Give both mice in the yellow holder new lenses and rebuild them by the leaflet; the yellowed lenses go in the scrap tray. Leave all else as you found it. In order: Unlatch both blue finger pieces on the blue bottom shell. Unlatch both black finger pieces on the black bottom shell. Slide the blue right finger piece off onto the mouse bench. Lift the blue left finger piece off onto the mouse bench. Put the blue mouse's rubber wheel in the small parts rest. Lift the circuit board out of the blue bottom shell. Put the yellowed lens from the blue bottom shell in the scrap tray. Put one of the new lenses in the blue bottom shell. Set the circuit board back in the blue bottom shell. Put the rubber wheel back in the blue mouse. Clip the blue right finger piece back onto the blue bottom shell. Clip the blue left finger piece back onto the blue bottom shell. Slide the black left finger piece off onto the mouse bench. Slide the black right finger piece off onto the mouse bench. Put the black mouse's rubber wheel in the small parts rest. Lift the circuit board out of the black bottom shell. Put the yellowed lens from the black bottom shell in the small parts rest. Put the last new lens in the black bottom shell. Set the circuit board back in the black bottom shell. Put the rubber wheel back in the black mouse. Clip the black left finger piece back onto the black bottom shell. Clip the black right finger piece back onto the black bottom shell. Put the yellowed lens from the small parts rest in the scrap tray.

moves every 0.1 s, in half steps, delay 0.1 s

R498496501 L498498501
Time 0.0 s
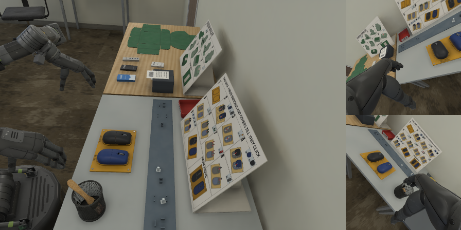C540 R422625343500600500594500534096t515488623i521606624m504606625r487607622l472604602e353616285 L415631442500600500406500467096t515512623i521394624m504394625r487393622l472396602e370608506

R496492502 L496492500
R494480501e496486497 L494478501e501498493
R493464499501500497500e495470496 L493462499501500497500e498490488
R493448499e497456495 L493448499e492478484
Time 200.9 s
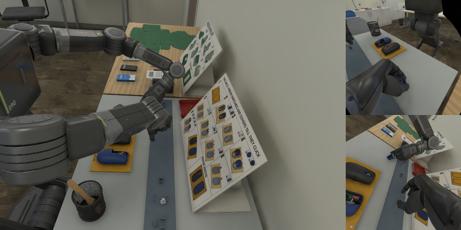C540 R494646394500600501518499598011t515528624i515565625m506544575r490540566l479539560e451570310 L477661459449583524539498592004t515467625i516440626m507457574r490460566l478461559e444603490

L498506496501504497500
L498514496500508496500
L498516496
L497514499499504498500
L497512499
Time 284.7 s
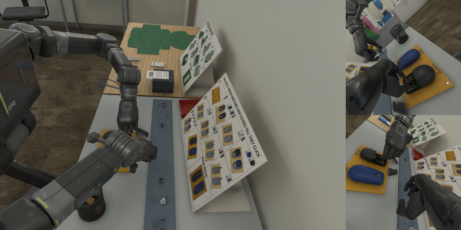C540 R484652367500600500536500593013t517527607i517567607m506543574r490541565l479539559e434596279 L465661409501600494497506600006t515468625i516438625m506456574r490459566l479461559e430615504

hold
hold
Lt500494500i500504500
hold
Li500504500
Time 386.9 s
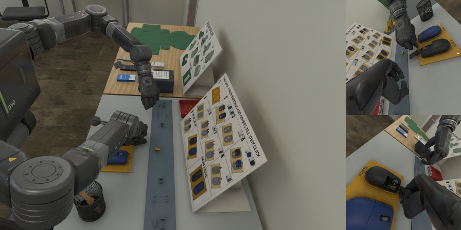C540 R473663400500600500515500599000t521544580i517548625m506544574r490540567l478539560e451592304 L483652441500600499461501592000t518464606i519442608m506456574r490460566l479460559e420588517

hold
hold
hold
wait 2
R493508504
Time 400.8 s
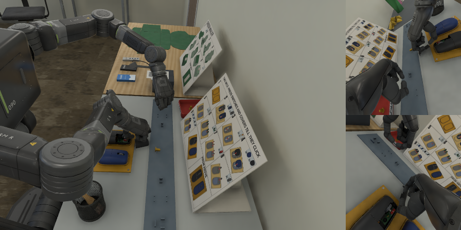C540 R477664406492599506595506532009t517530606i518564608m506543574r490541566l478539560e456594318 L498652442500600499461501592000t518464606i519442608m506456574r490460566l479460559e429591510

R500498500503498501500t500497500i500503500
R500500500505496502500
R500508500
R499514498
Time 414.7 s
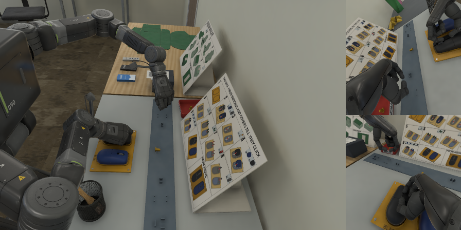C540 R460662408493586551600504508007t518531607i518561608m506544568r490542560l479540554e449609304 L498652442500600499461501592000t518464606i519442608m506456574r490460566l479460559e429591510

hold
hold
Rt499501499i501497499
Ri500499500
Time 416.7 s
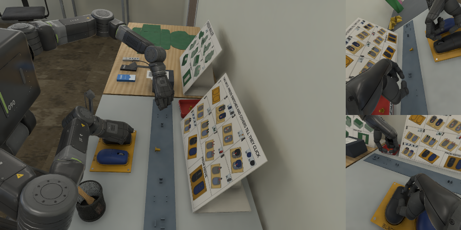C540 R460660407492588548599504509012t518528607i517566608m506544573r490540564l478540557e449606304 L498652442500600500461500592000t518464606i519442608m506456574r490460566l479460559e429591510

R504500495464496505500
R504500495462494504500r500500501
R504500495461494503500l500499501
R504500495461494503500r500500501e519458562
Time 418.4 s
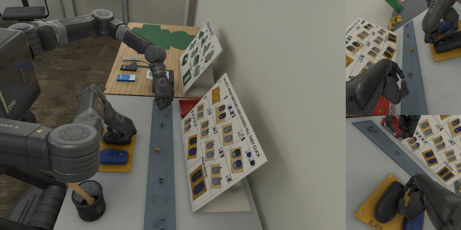C540 R462664404487599498598514512011t518528607i517566608m506543574r490540566l479539559e457592326 L498652442500600499461501592000t518464606i519442608m506456574r490460566l479460559e429591510

R497504499
hold
hold
hold
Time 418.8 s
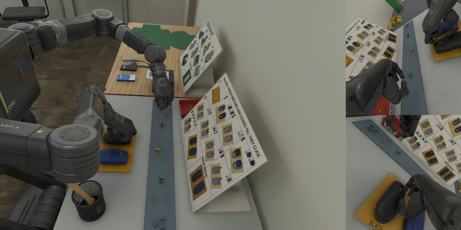C540 R462664404487599498598513512011t517528606i517566607m506543574r490540566l479539559e457592326 L498652442500600499461501592000t518464606i519442608m506456574r490460566l479460559e429591510

L499504473500506500500t500506500i499494500
Ri500500501 L503510446500514500500
R498500496 L506518416500524500500e551512446
L508520399497530499500e558516434
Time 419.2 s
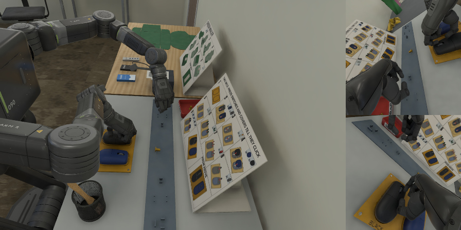C540 R462664405487599498598513511011t517528606i517566607m506543574r490540566l479539559e457592326 L498653437500600499464501593006t518468606i518438608m506456574r490460566l479460559e432592507

R498498496 L506522386497532499500e560522421
R496492497 L506524386497532499500e558528413
R497484499 L508522385497532499500
R499480498 L506524391497530499500
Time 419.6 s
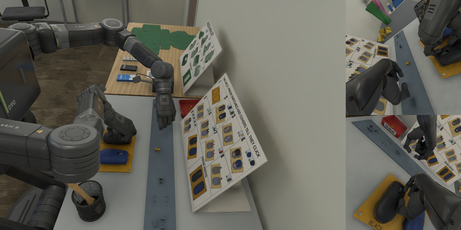C540 R462664404487599498598514512011t517528607i518566608m506543574r490540566l479539559e457592326 L500658416500600498485502599008t518469606i518436608m506456574r490460566l479460559e443596492

R503482489502492499500 L504522405497526499500
R509486477501484497500e495482464 L503520428499520498500
R516488467503472496500e488480443 L502512461
R522488457503464496500e482480426 L499504485
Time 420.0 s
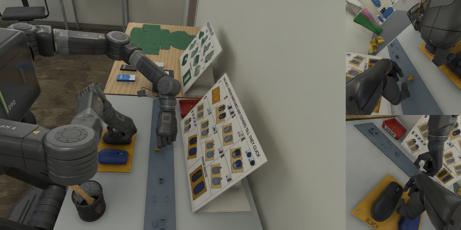C540 R463661403487599498598513517011t517528607i517566608m506543574r490540566l479539559e457589323 L501663398499600497503503600008t518469606i518436608m506456574r490460566l479460559e451602475

R524486451504460495500e474484416 L499498498499500498500
R526486450504460495500e471484414
R526486450504460495500 L498498501
R526488450503460496500 L498498501
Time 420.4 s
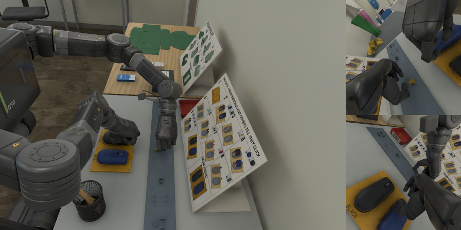C540 R468659394491600498591509541011t517528607i517566608m506543574r490540566l479539559e453586308 L502664396500600496505504600008t518469606i518436608m506456574r490460566l479460559e451602473

R526486450503460496500
R527486452504460495500
R527486452504460495500
R524488451503460496500e466480452
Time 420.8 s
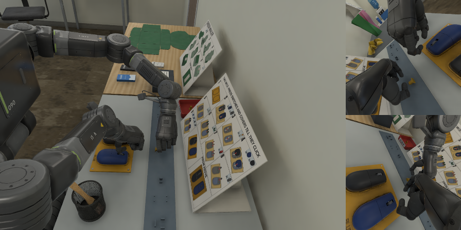C540 R474656384494600498576506565011t517528607i517566608m506543574r490540566l479539559e446583294 L502664396500600496505504600008t518469606i518436608m506456574r490460566l479460559e451602474

R526486450503458496500e469476462
R526486450503458496500
R527486452503460494500
R524490456503462494500
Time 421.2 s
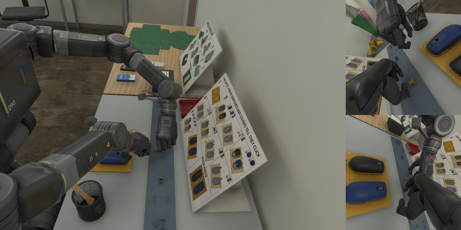C540 R480654373498600499552502585011t517528607i517566608m506543574r490540566l479539559e438579284 L502664396500600496505504600008t518469606i518436608m506456574r490460566l479460559e451602474

R518490466503470496500
R511492478502480499500
R503496492502490499500
R499496498
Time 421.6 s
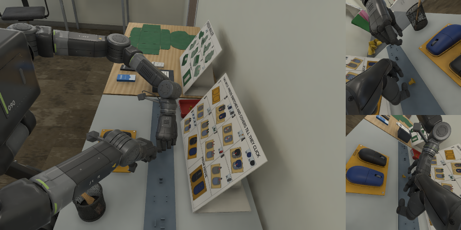C540 R484653367500600501537499593011t517528607i517566608m506543574r490540566l479539559e436582281 L502664396500600496505504600008t518469606i518436608m506456574r490460566l479460559e451602474

hold
hold
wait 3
R497500504 L498498505
hold
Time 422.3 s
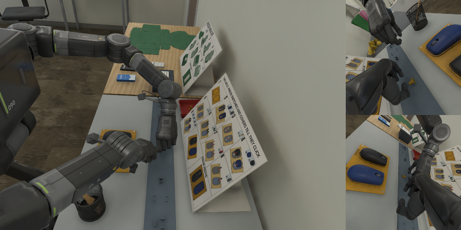C540 R484652366500600501536499593011t517528607i517566608m506543574r490540566l479539559e435583281 L502664396500600496505504600008t518469606i518436608m506456574r490460566l479460559e451602474

R497500504498500501500
hold
hold
hold
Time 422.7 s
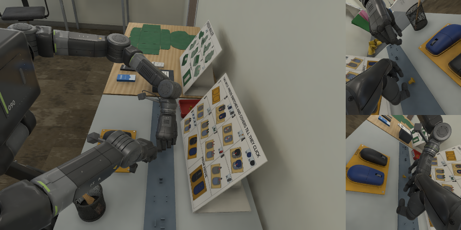C540 R484653367500600501536499593011t517528607i517566608m506543574r490540566l479539559e436582281 L502664396500600496505504600008t518469606i518436608m506456574r490460566l479460559e451602474

L492510502500494500500
L486522503500490500500
L486528503500490500500e495504512
L490522503500492500500
L496518500
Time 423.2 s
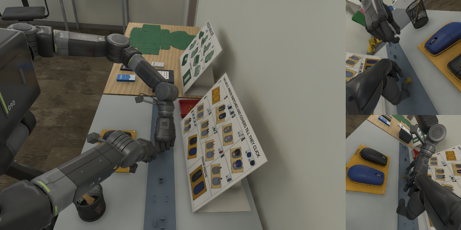C540 R484653367500600501536499593011t517528607i517566608m506543574r490540566l479539559e436582281 L500668396500600497500503600008t518469606i518436608m506456574r490460566l479460559e450603476

L496516502
L498510501
hold
L498498501
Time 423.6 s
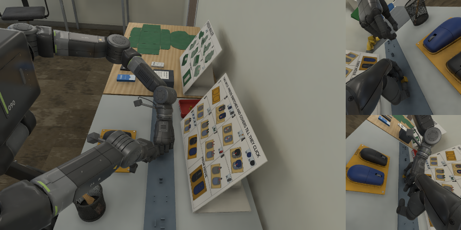C540 R484653367500600501536499593011t517528607i517566608m506543574r490540566l479539559e436582281 L500671396500600497498503600008t518469606i518436608m506456574r490460566l479460559e450605476

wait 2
Lt500495500i501505500
hold
L498498501i501505500
Li500505500
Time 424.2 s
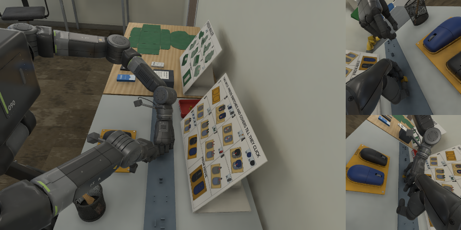C540 R484653367500600501536499593011t517528607i517566608m506543574r490540566l479539559e436582281 L500671396500600497498503600003t518466606i519440608m506456574r490460566l479460559e450605476

Li500505500
Lt500499500i500505500
Lt500501500i500501499
Lt500498498i500503497m500500498r500500498l500500499
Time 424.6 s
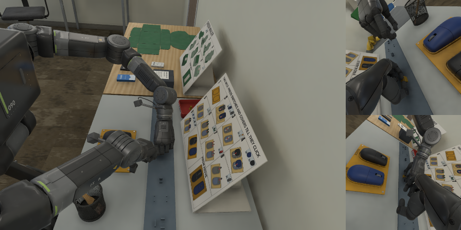C540 R484653367500600501536499593011t517528607i517566608m506543574r490540566l479539559e436582281 L500671396500600497498503600000t518465606i519445609m506456574r490460566l479460559e450605476

Lt500497498i501503497m500500497r500500497l501500497
Lt501495498i501505498m500500497r500500497
Lm500500497r500500497l501499498
Lm500500497r500500497l500500498
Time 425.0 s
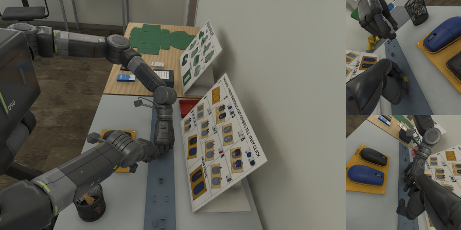C540 R484653367500600501536499593011t517528607i517566608m506543574r490540566l479539559e436582281 L500671396500600497498503600000t518465605i519445607m506456571r490460563l479460557e450605476

L498492501m500500497r500500497l500500498
L498484501m500500497r500500497l500500498
L498474501
L498470505499498498500m500500497r500499497l500499498
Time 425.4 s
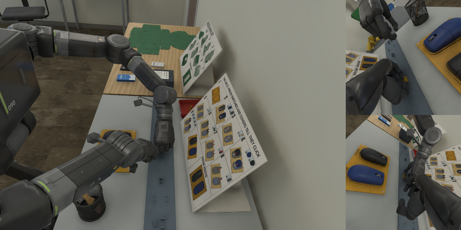C540 R484653367500600501536499593011t517528607i517566608m506543574r490540566l479539559e436582281 L500670396500600497498503600000t518465606i519446608m506456567r490460560l479460554e450604476

L497476524499492498500
L496486549500484500500m500500497l500499498
L497490581500474500500m500499498r499499499e473480569
L497488598500466500500e463474580
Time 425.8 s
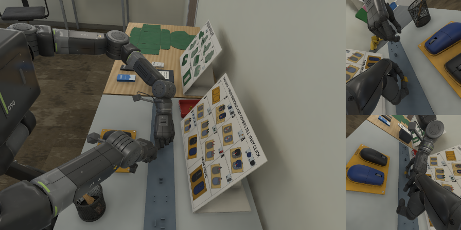C540 R484653367500600501536499593011t517528607i517566608m506543574r490540566l479539559e436582281 L499666402500600497491503599000t518465606i519446608m507456564r490459557l478459552e447600485

L497488610500462500500e452474586
L496488613500460500500r500499499e448476582
L496488613500460500500e443478577
L497488610500462500500e445480567
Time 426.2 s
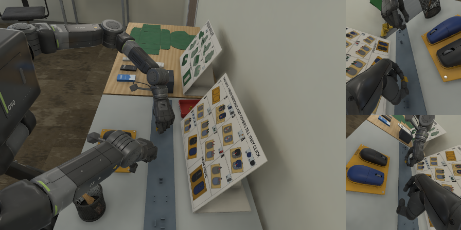C540 R484653367500600501536499593011t517528607i517566608m506543574r490540566l479539559e436582281 L499664421501600497468503595000t518465606i519446608m507455563r490458556l478459551e439596498

L497490610500462500500e442482562
L498490607500462500500e443482555
L506490598501462502500
L520490585501462502500
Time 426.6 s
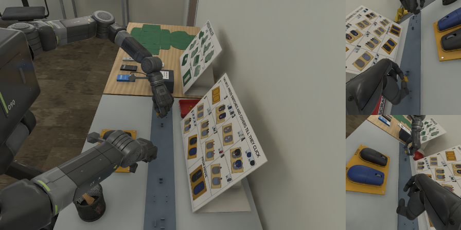C540 R484653367500600501536500593011t517528607i517566608m506543574r490540566l479539559e436582281 L499662446502600497442504581000t518465606i519446608m507455563r490458556l478459551e425592513

L534492561500460500500
L542494537500460500500
L552496518502462499500
L561496509502462499500e538482469
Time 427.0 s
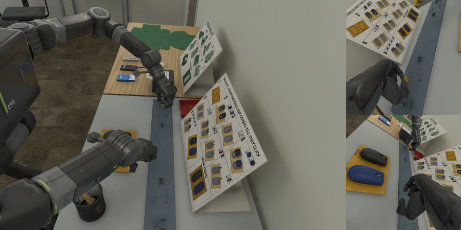C540 R484653367500600500536500593011t517528607i517566608m506543574r490540566l479539559e436582281 L504661456502600497424504565000t518465606i519446608m507455563r490458556l478459551e423590514

L569496502502460499500e545482461
L571496501502460499500
L570498500502460499500
L571496501500460500500
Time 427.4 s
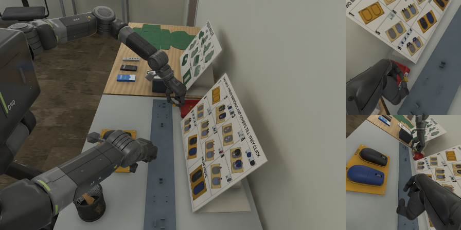C540 R484653367500600500536500593011t517528607i517566608m506543574r490540566l479539559e436582281 L518661458502600498410503543000t518465606i519446608m507455563r490458556l478459551e431588507

L570496500499460498500
L568498500501462497500
L558502499502468499500
L540504499502476499500
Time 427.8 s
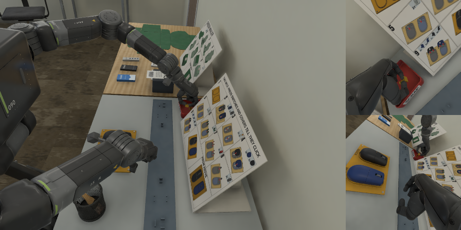C540 R484653367500600501536500593011t517528607i517566608m506543574r490540566l479539559e436582281 L532661458503600499401503517000t518465606i519446608m507455563r490458556l478459551e440589497

L521504500
hold
L500498500
hold
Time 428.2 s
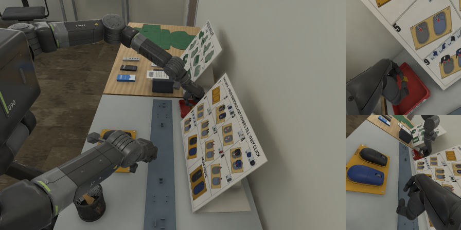C540 R484653367500600501536500593011t517528607i517566608m506543574r490540566l479539559e436582281 L538662458503600500400503506000t518465606i519446608m507455563r490458556l478459551e444590492

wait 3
L497498499
hold
hold
L497512499e503502494
L497526499
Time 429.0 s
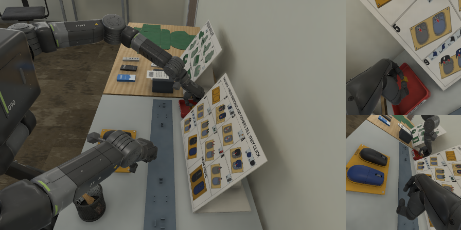C540 R484653367500600501536500593011t517528607i517566608m506543574r490540566l479539559e436582281 L538662458503600500400503507000t518465606i519446608m507455563r490458556l478459551e444590492

L497534499
L497530499
L498522501
L497518499
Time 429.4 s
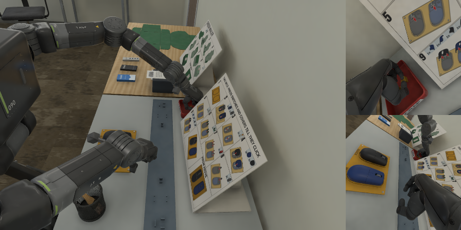C540 R484653367500600501536500593011t517528607i517566608m506543574r490540566l479539559e436582281 L538668458503600500400503507000t518465606i519446608m507455563r490458556l478459551e445593490

hold
L497502499
hold
L498498501
hold
R499490489 Lt500498499i500502499
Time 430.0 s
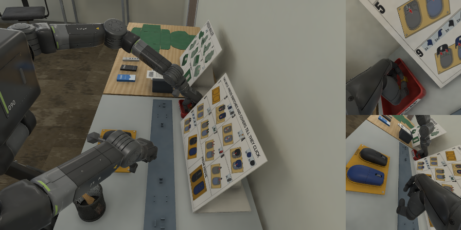C540 R484653367500600501536500593011t517528607i517566608m506543574r490540566l479539559e436582281 L538671458503600500400503507000t518465606i519446608m507455563r490458556l478459551e445594490

R499476469500504500500e478486480 Lt499500500i500501500
R501460445500508500500 L497494499t500501500i500499500
R501446425500512500500 L497488499t500502500i500498500
R502440413500512500500 L497484499t501503501i500497500
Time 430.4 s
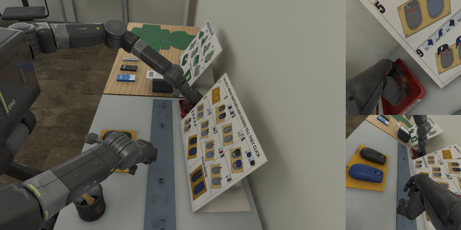C540 R484649361500600501538500592011t517528607i517566608m506543574r490540566l479539559e432580278 L538671458503600500400503507000t517465606i519445608m507455563r490458556l478459551e445594490

R504436412500512500500 L498476501t501503501i500497500
R504444421500512500500 L498472501t500502500i499495500m500501503r500501502l500501502
R503454437500510500500 L498468501t499500499m500501506r500501504l501503503
R500470462 L498464501m500500506l501502505
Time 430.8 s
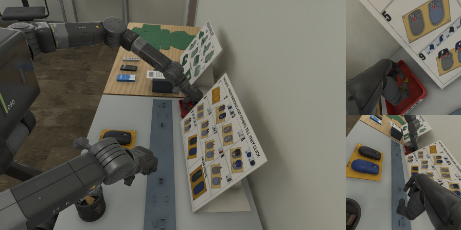C540 R485637345500600501546499589011t517528607i517566608m506543574r490540566l479539559e420579269 L538667458503600500400503507006t518469607i518441608m507455564r490458557l478459552e444592491

R500484482 L498462501t500499500m500500506r500501506
R498496496 L489464501500504500500m500500505
L475470500500512500500m500501504r500501505l500500502e485476524
Re503492501 L454470499500522500500m500500502r500500502l500500502
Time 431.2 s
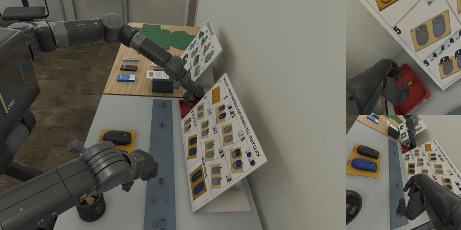C540 R486634339500600501548499588011t517528607i517566608m506543574r490540566l479539559e417579267 L537660458504600500400504507006t518468606i518438608m507456572r490460563l479461556e443589492

L435466496501532502500m500500501r500500502
L423460495499538503500l500500502
L419460495499540503500
L419458495499542503500
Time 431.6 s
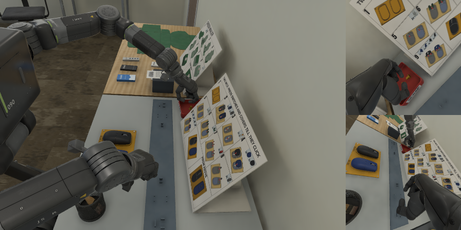C540 R486634339500600501548499588011t517528607i517566608m506543574r490540566l479539559e417578267 L524653457503600500405503530006t518468606i518438608m507457574r490460566l478461559e433583505

L419460495501542502500
L419460495501542502500
L418458494501542502500
L418458494499542503500e452494537
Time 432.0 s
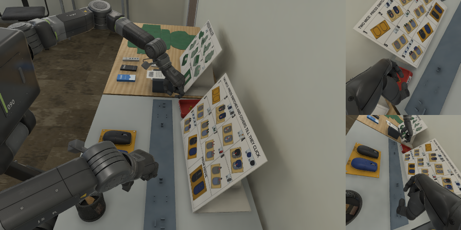C540 R486634339500600501548499588011t517528607i517566608m506543574r490540566l479539559e417578267 L511646456502600500415502552006t518468606i518438608m507457574r490460566l478461560e425582512

L418458494499542503500e457490529
L419460495500540504500e459494526
L420458494501540502500
L430468496501536502500
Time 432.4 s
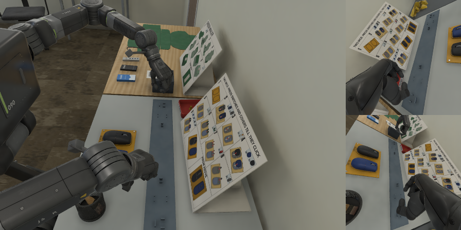C540 R486634339500600501548499588011t517528607i517566608m506543574r490540566l479539559e417579267 L495638455501600500432501574006t518468606i518438608m507457574r490460566l478461560e416581519

L449474497499526503500
L470484498499516503500
L486492498
hold
